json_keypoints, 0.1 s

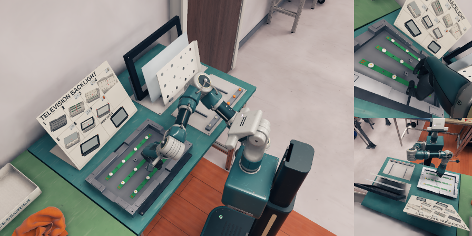R 425 91 71, -2 -1 -100, 97 -26 -1, 10, tips 18 29 106, 18 65 108, 7 44 74, -10 40 66, -21 39 60. Base. Camera 29 692 1205, 28 -59 -76, -91 -42 -1
{"arm": {"points": [427.3, 92.7, 191.2, 410.6, 95.1, 71.4, 439.8, 87.3, 71.0], "thumb": [17.5, 28.9, 106.1], "index": [17.9, 64.7, 107.8], "middle": [6.6, 43.6, 73.9], "ring": [-10.2, 40.1, 65.7], "little": [-21.2, 38.8, 60.0]}, "base": [0.0, 0.0, 0.000]}

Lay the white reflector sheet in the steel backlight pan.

{"arm": {"points": [426.4, 93.2, 216.4, 409.6, 95.6, 96.7, 439.0, 87.7, 96.3], "thumb": [17.5, 29.2, 106.0], "index": [17.4, 64.3, 107.7], "middle": [6.6, 43.6, 73.4], "ring": [-10.3, 40.0, 65.4], "little": [-20.8, 39.7, 59.0]}, "base": [0.0, -0.1, 0.000]}
